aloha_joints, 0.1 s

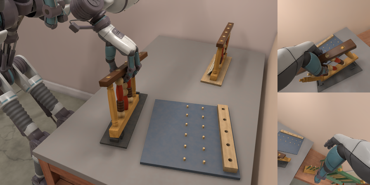R joints 130 64 -50 105 -98 107 -145, 644 -392 512, 0 0 -100, 100 0 0, 119, tips 21 -14 152, 30 130 154, 6 130 155. L joints 135 24 -95 121 67 -97 108, 627 -64 203, -1 0 -100, -97 -22 1, 18, tips 23 -37 155, 35 -75 155, 9 -75 155. Torso joints 376. Base. Camera 1012 -674 627, -38 73 -57, 89 46 0
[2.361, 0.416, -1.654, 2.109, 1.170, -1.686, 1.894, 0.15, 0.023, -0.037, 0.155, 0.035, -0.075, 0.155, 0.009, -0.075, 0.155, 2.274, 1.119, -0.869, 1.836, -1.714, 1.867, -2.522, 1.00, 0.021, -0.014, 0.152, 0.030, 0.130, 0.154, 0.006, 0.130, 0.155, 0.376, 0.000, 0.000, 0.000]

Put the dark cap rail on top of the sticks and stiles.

[2.360, 0.419, -1.654, 2.112, 1.165, -1.683, 1.890, 0.02, 0.022, -0.044, 0.153, 0.034, -0.072, 0.155, 0.009, -0.073, 0.154, 2.274, 1.119, -0.869, 1.836, -1.714, 1.868, -2.522, 1.00, 0.021, -0.014, 0.152, 0.030, 0.130, 0.154, 0.006, 0.130, 0.155, 0.376, 0.000, 0.000, 0.000]
